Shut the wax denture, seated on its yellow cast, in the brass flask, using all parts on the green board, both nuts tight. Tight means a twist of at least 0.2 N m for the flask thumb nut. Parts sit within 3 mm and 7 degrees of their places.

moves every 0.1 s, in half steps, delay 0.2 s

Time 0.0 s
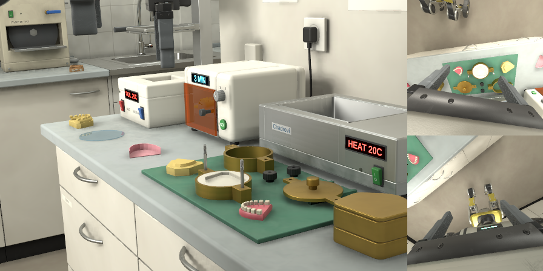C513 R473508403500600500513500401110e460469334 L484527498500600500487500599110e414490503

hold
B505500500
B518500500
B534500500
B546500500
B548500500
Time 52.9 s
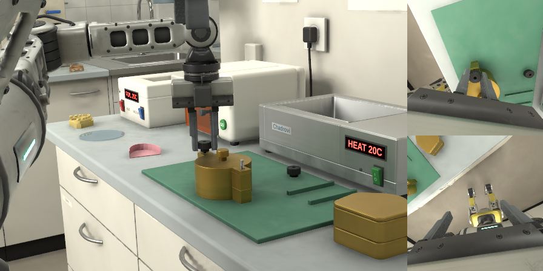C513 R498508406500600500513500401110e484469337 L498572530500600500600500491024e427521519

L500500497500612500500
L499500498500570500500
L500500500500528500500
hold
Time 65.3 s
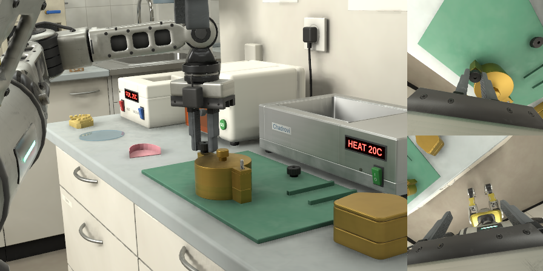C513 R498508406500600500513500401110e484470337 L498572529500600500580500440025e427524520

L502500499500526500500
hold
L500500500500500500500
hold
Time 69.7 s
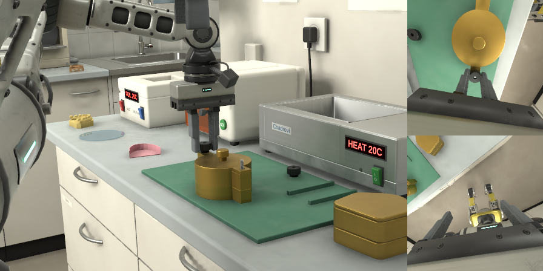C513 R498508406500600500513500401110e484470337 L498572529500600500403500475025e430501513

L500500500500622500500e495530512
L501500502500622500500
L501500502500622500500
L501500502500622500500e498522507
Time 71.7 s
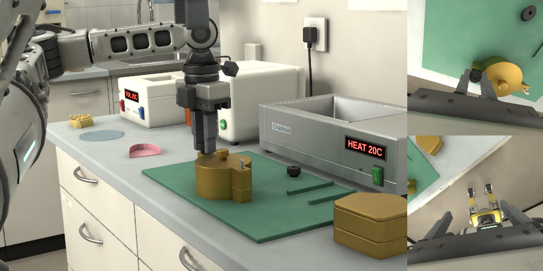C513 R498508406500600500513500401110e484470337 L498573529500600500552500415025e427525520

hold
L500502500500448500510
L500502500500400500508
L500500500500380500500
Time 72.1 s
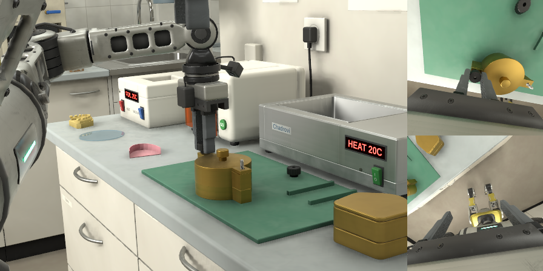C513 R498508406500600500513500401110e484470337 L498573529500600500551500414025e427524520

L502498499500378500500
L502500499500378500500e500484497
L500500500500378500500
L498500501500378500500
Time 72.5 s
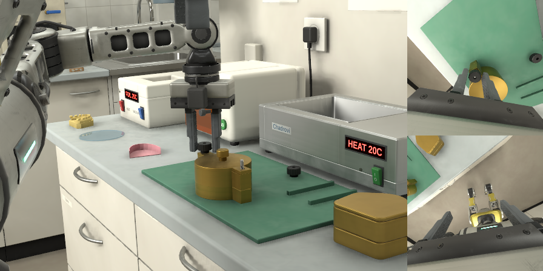C513 R498508406500600500513500401110e484470337 L498573529500600500599500484033e427523520

L500500500500378500500
L501500502500378500500e499480496
L500498500500378500500
L500500500500378500500
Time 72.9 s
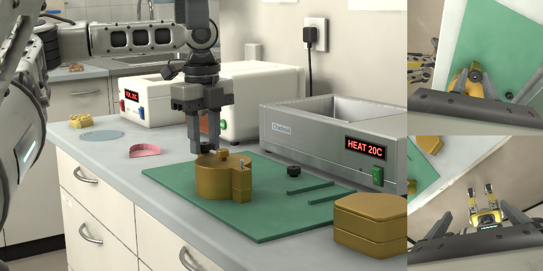C513 R498508406500600500513500401110e484470337 L498573529500600500574500567033e427520519

L500500500500378500500
L500500500500378500500e502474493
L500500500500380500500
L500500500500380500500
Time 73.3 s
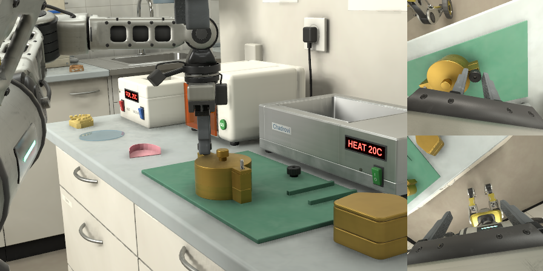C513 R498508406500600500513500401110e484470337 L499573529500600500493500600033e427516518

L500500500500378500500e505472491
L500500500500378500500
L500500500500378500500
L500500500500378500500e507468486
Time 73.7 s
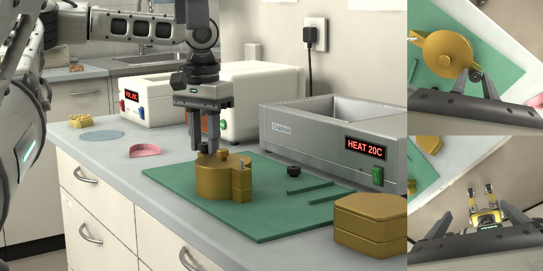C513 R498508406500600500513500401110e484470337 L498573530500600500418500557033e428510516

L500500500500378500500
L500498500500380500500
L500500500500380500500e513466484
L500500500500378500500
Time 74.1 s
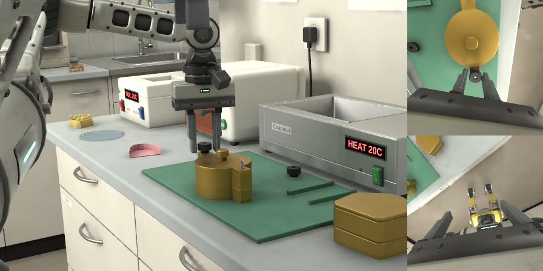C513 R498508406500600500513500401110e484470337 L498573529500600500404500472033e430503514

L500500500500378500500
L500500500502378499500e518462477
L500500500502386499500
L500498500500428500500
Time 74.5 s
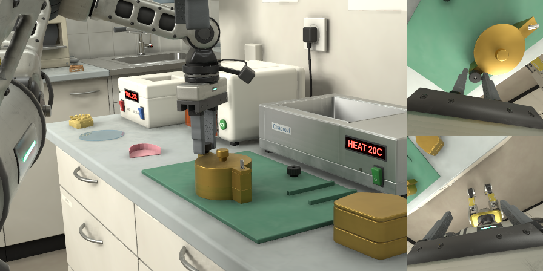C513 R498508406500600500513500401110e484470337 L498573529500600500462500407033e433496510

L500500500
hold
hold
L499500498500550500481
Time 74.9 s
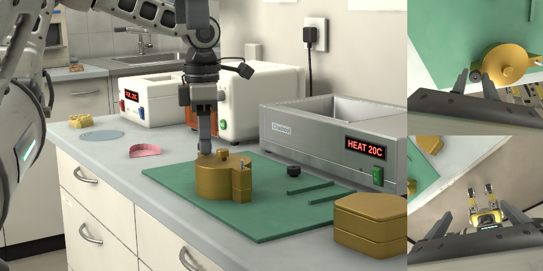C513 R498508406500600500513500401110e484469337 L498573530500600500505500400033e435491507

L500500500500598500500e483528517
L500500500500618500500
L500500500500618500500
L500500500500620500500e485534520
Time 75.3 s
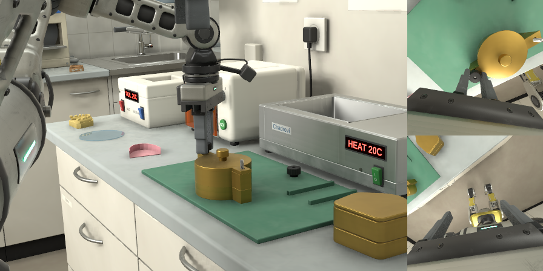C513 R498508406500600500513500401110e484470337 L498573529500600500460500408025e433494509

L500500500500620500500
L500500500500620500500
L500500500500618500500
L500500500500618500500e495528512
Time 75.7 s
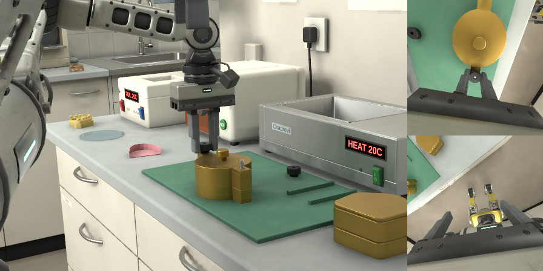C513 R498508406500600500513500401110e484469337 L498573529500600500401500484025e429504514

L501500502500620500500
L501500502500620500500
L501500502500620500500e496526508
L501500502500620500500
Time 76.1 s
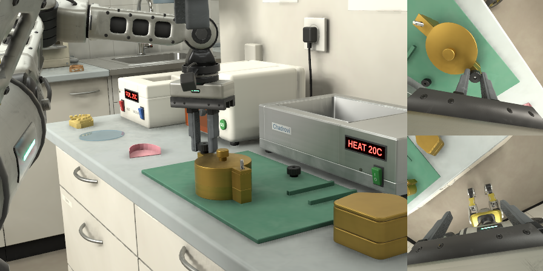C513 R498508406500600500513500401110e484469337 L498573529500600500418500557025e428509516

L500500500500620500500
L500500500500618500500e499520506
L502500499500618500500
L503500500500620500500
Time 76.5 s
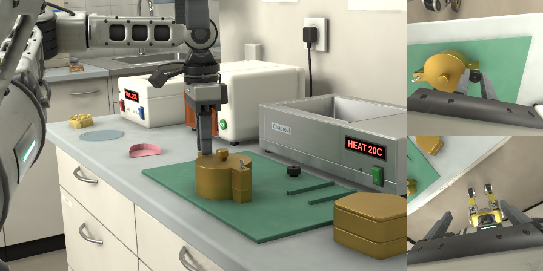C513 R498508406500600500513500401110e484470337 L498573529500600500492500600025e427515518

L502500499500614500500
L500500500500578500500
L500500500500538500500e500500500
L500500500500516500500
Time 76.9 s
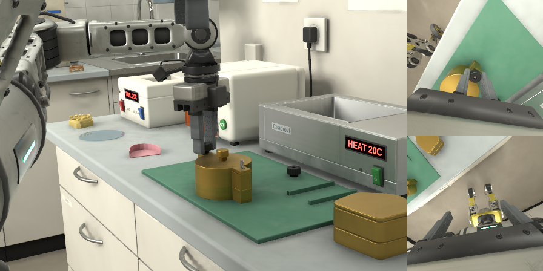C513 R498508406500600500513500401110e484470337 L498573529500600500566500575025e427519519

hold
hold
L500500500500548500500
L500500500500588500500
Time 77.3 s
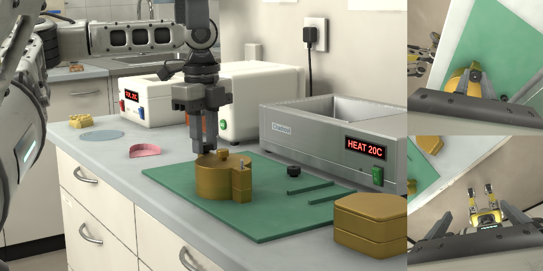C513 R498508406500600500513500401110e484470337 L498573529500600500574500568025e427519519

L500500500500572500500
L500500500500536500500
L500500500500516500500
hold
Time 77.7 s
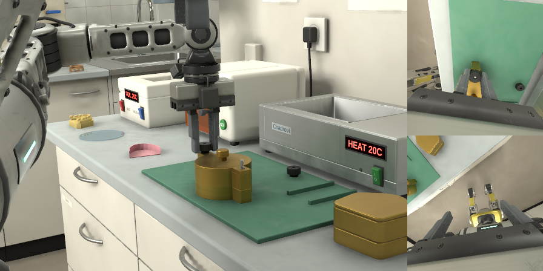C513 R498508406500600500513500401110e484470337 L498573529500600500596500529025e427522519

hold
L500500500500502500520
hold
hold
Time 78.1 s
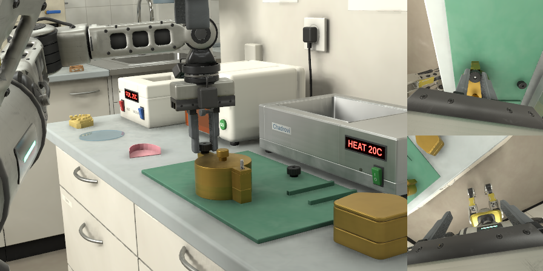C513 R498508406500600500513500401110e484470337 L498573529500600500596500527025e427522519

L500502500500502500500
L500498500
L500484500
L503468500500498500500e503484497
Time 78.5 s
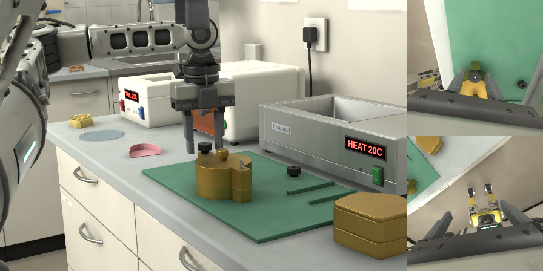C513 R498508406500600500513500401110e484470337 L498573529500600500596500526045e427522519

L511448501500480500500e516466494
L525440502500460500500e528442487
L549464503500436500500e550424479
L570494506500418500500e573430476
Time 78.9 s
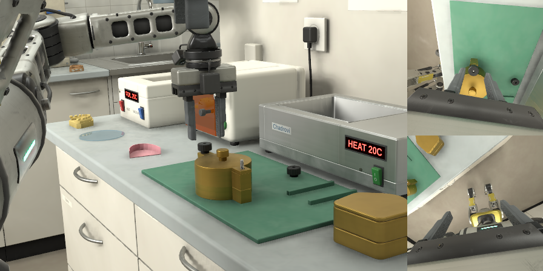C513 R498508406500600500513500401110e484469337 L500565530500600500593500536045e428518519

L579516507500406500500e588446474
L582524508500402500500
L580530509502402499500
L577534509502402499500
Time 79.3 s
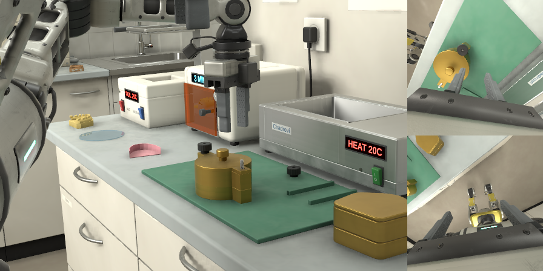C513 R498508406500600500513500401110e484469337 L515564531499600500556501583045e443504514

L576538510502400499500
L573542510502402499500
L563546507502408499500
L549548506500418497500
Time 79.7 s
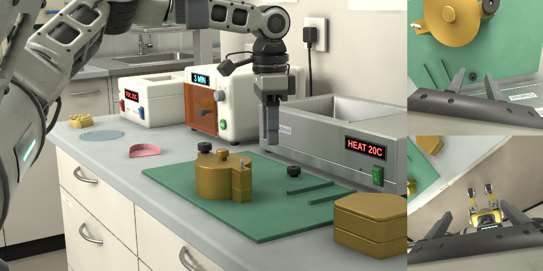C513 R498508406500600500513500401110e484469337 L533572532499600500478500598045e468504506

L528540505500446497500
L511530504502474499500
L501516502500490500500
L498506501500498500500
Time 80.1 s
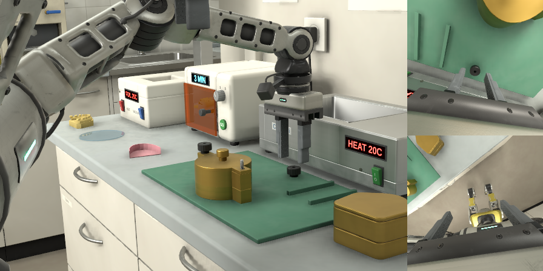C513 R498508406500600500513500401110e484469337 L540580533500600500441500581045e476509503

hold
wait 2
L500510500
L500520500
L500524500
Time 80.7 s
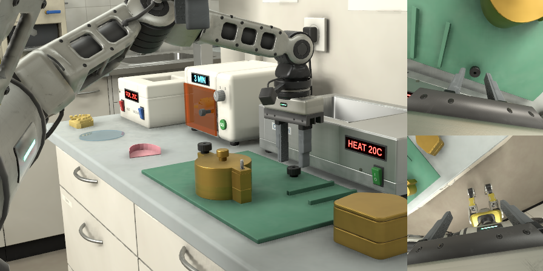C513 R498508406500600500513500401110e484469337 L540582533500600500439500579045e477510503

L500522500
L500514500
L500508500
hold
